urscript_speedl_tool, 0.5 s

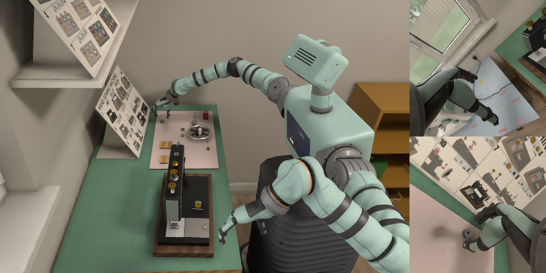R -192 919 1421, 0 100 0, -99 0 17, 48, tips 13 9 104, 20 69 105, 6 70 105. L 107 623 475, 0 100 0, 98 0 18, 81, tips 13 10 103, 18 -89 104, 3 -90 105. Base. Camera 966, 2 59 81, 100 -3 0

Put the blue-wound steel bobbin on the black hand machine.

speedl(in_tool([-0.004, 0.002, 0.049, 0.00, 0.00, 0.00]), a=5) # right
rq_move(214) # right
set_thumb([0.000, 0.038, 0.000]) # right
set_index([0.000, -0.033, 0.000]) # right
set_middle([0.002, -0.039, 0.000]) # right
speedl(in_tool([0.000, 0.000, 0.000, 0.00, 0.00, 0.00]), a=5) # left
rq_move(0) # left
set_thumb([0.000, 0.000, 0.000]) # left
set_index([0.000, 0.000, 0.000]) # left
set_middle([0.000, 0.000, 0.000]) # left
set_base([0.000, 0.000, 0.000])
